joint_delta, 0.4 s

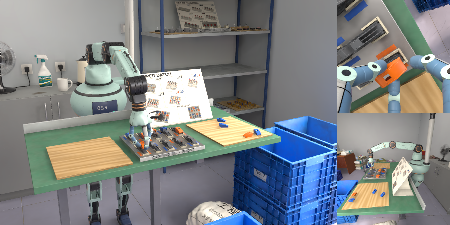R joints 1 72 35 4 66 61, 706 8 64, 4 7 -100, 45 -89 -4, 32, tips 0 -20 147, 29 17 146, -16 10 146. Torso joints 311. Base. Camera 1967 -435 603, -87 39 -29, 41 91 -1

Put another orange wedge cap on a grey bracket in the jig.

R499515493500492500485t500505498i500500500m504494497 B500500500
